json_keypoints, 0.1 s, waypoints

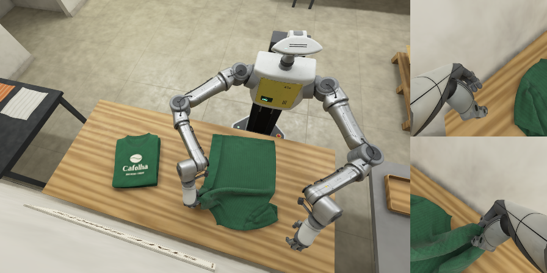R 795 -279 150, -6 14 -99, 99 15 -4, 2, tips 16 33 135, 25 51 135, 6 52 136, -11 52 132. L 817 180 190, -5 -10 -99, -98 19 3, 45, tips 14 -20 134, 25 -82 135, 7 -82 136, -11 -81 131. Base. Camera 939 -128 1220, -42 -18 -89, -28 96 -6
{"right": {"points": [802.3, -294.7, 268.9, 783.7, -280.2, 150.8, 805.8, -276.8, 149.8], "thumb": [15.6, 33.0, 134.7], "index": [24.9, 51.2, 134.7], "middle": [6.2, 51.9, 135.6], "ring": [-11.5, 51.5, 131.7]}, "left": {"points": [822.9, 191.8, 308.8, 784.5, 185.9, 190.7, 848.6, 173.3, 188.5], "thumb": [13.6, -20.2, 134.2], "index": [24.6, -81.7, 135.2], "middle": [6.6, -81.8, 135.6], "ring": [-10.9, -81.5, 131.5]}, "base": [0.0, 0.0, 0.000]}

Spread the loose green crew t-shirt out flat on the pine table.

{"right": {"points": [819.5, -293.0, 239.9, 805.0, -278.1, 121.3, 825.2, -274.9, 121.0], "thumb": [16.1, 36.2, 134.2], "index": [24.9, 52.1, 135.5], "middle": [6.1, 51.6, 135.3], "ring": [-11.5, 52.0, 131.6]}, "left": {"points": [828.4, 155.3, 302.0, 792.7, 155.1, 182.8, 855.4, 134.5, 182.3], "thumb": [13.5, -19.8, 134.4], "middle": [6.5, -82.1, 134.9]}, "base": [0.3, 0.0, 0.000]}
